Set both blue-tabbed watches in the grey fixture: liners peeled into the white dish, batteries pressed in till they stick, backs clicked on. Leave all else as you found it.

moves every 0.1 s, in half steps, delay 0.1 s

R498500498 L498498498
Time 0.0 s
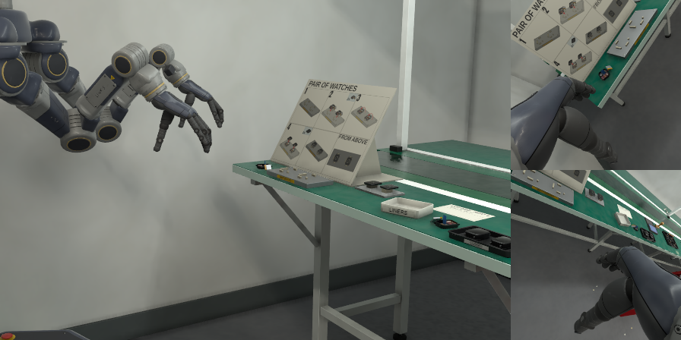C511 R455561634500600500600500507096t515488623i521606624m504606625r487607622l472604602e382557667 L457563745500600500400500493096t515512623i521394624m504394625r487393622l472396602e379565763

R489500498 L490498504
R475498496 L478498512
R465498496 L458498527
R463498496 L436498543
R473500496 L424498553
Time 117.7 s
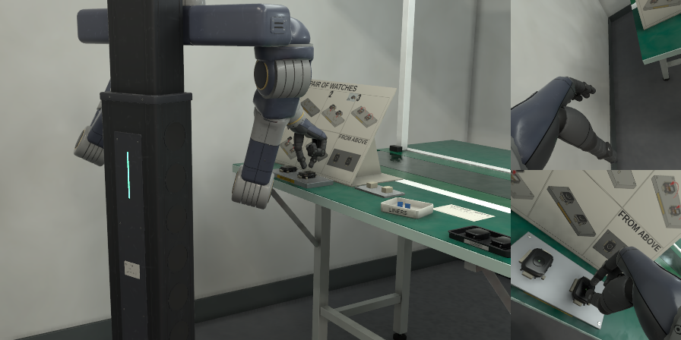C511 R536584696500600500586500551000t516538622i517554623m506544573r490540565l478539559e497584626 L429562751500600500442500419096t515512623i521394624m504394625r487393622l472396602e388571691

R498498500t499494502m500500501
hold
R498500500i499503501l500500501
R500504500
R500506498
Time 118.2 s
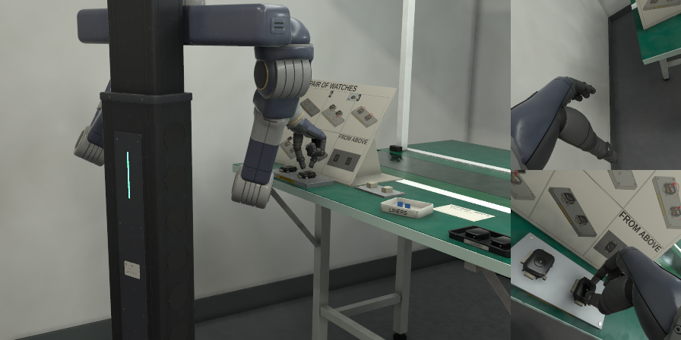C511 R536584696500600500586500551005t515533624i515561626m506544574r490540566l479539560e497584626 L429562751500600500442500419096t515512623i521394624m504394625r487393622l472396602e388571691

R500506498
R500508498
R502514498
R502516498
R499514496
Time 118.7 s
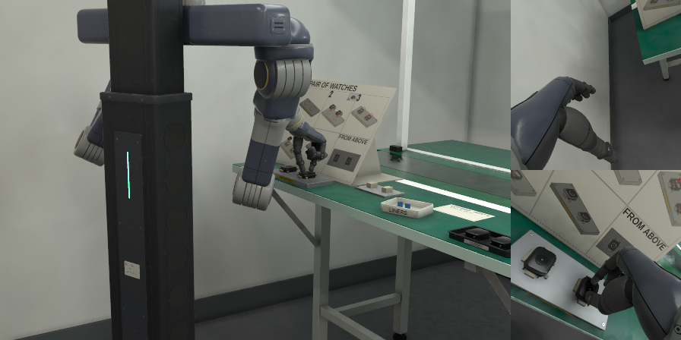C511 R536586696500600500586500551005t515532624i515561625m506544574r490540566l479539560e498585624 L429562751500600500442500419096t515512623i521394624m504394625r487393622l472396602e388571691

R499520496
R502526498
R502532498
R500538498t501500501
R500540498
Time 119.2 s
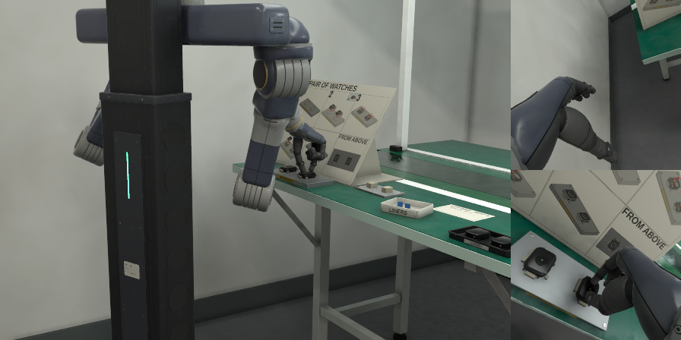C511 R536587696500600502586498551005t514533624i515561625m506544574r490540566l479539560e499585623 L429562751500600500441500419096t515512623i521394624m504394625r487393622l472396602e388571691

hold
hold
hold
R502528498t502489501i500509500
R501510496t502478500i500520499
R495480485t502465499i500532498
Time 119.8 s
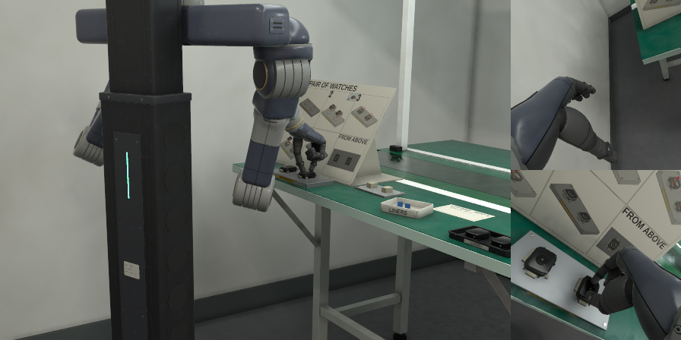C511 R535587696500600501586500551010t516530624i516566625m506544574r490540566l479539560e498585624 L429562751500600500442500419096t515512623i521394624m504394625r487393622l472396602e388571691

R489448469t502454497i501542497
R480430451t499478499i500520500
R475434433t500495500i500504501
R472444428t498506501i499493502e467492499
R472452426500500500500t499505501e448486494
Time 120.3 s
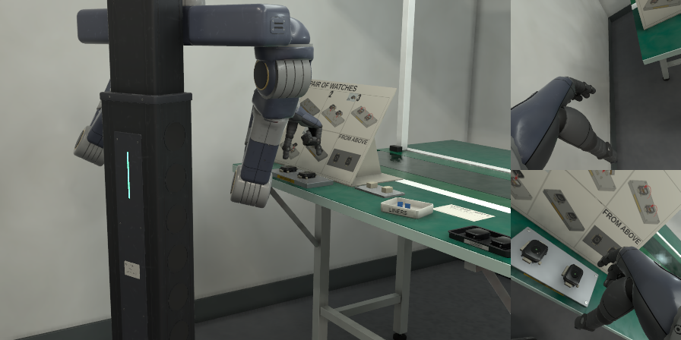C511 R530572683500600501586500551061t516495624i515598625m506544574r490540566l479539560e494583626 L429562751500600500442500419096t515512623i521394624m504394625r487393622l472396602e387571692

R475462433e444484493
R479470445e444482493
R485480460t500501500e455484495
R492488475e471488497
R498494488
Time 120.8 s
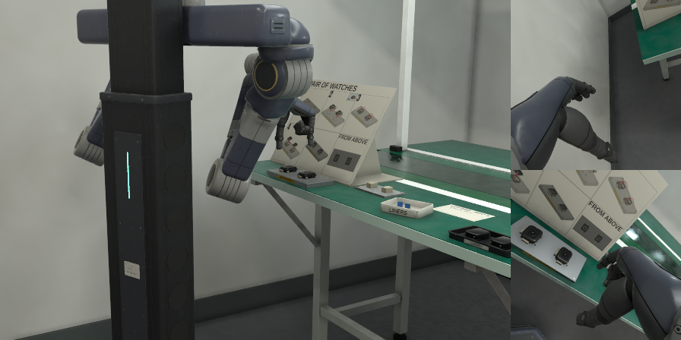C511 R525564670500600501586500552057t515498624i515596625m506544574r490540566l479539560e482579624 L429562751500600500442500419096t515512623i521394624m504394625r487393622l472396602e387571692

hold
hold
hold
hold
hold
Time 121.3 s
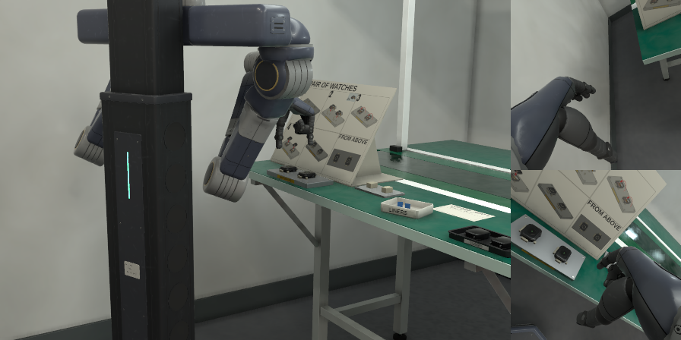C511 R525564670500600500586500551057t515498624i515596625m506544574r490540566l479539560e481579624 L429562751500600500442500419096t515512623i521394624m504394625r487393622l472396602e387571692

hold
hold
hold
hold
hold
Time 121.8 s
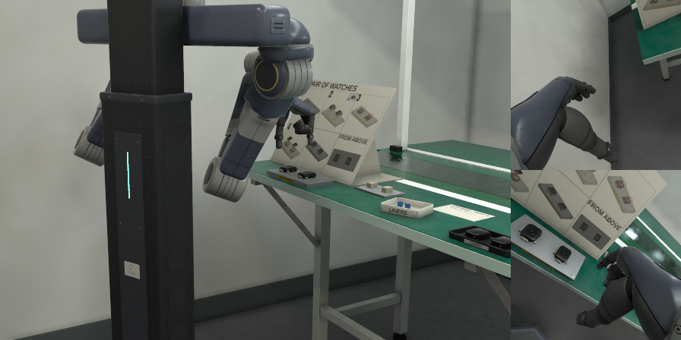C511 R525564670500600500586500551057t515498624i515596625m506544574r490540566l479539560e481579624 L429562751500600500442500419096t515512623i521394624m504394625r487393622l472396602e387571692

done
